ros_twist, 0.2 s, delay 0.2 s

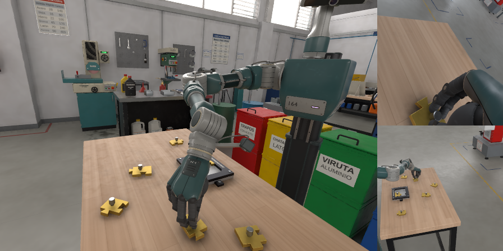R 658 -13 32, 0 2 -100, 94 34 0, 7, tips 15 35 124, 24 57 125, 7 56 125, -10 40 61, -21 39 55. Base. Camera 907 217 362, -66 -68 -31, -73 69 4

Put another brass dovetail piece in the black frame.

twist: {linear: {x: -0.003, y: 0.000, z: 0.066}, angular: {x: 0.00, y: 0.00, z: 0.00}}
gripper: {position: 0.000}
thumb: {thumb_x: 0.002, thumb_y: 0.005, thumb_z: -0.003}
index: {index_x: -0.001, index_y: -0.007, index_z: -0.004}
middle: {middle_x: 0.000, middle_y: 0.000, middle_z: 0.000}
ring: {ring_x: 0.000, ring_y: 0.004, ring_z: -0.006}
little: {little_x: -0.002, little_y: 0.005, little_z: -0.006}
cmd_vel: {linear: {x: 0.000, y: 0.000}, angular: {z: 0.00}}
